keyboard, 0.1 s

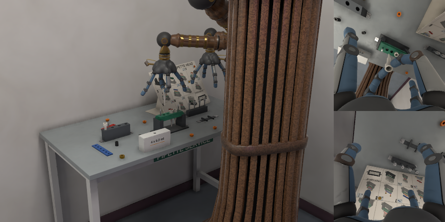R 258 706 2421, 0 100 0, -97 0 -23, 195, tips 0 -110 179, 109 0 179, 0 109 179, -109 0 179. L -18 674 2100, -1 100 0, -31 0 95, 16, tips 0 18 162, 123 0 175, 0 -18 162, -116 0 177. Base. Camera 909, 0 35 94, 100 1 0

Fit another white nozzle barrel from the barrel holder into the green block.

L> d5 f10 w2 x15
